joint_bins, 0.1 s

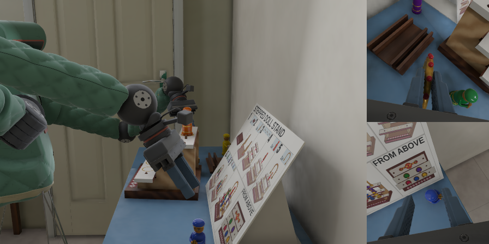R joints 41 135 -56 124 -91 42 47, 411 -801 166, 44 -34 -83, -61 -80 0, 44. L joints 63 15 -52 109 -104 80 -5, 684 -194 134, 6 -71 -70, -100 -9 1, 12. Torso joints 452. Camera 119 -1446 468, 38 90 -22, 92 -39 -1

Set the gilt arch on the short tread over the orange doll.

128 128 128 128 127 127 128 102 132 127 130 128 133 132 128 1 129
